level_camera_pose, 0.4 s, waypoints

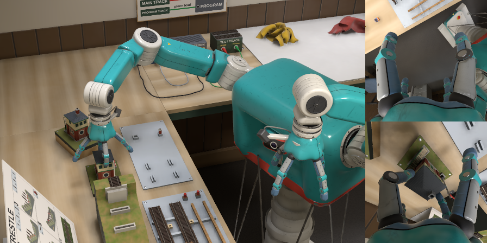R -231 1024 1344, -1 100 -1, 31 -1 -95, 62, tips 0 -38 123, 84 0 117, 0 38 123, -85 0 117. L 263 786 954, 0 100 0, -60 0 80, 126, tips 0 73 123, 73 0 123, 0 -73 123, -73 0 123. Base. Camera 1919, 0 56 83, 100 -1 0
R442756586499600499531499405062t500500500i500500500m500500500r500500500 L566697489500600500440500580126t500500500i500500500m500500500r500500500 B500500500

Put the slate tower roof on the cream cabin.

R442755586499600499530500405069t500496500m500504500
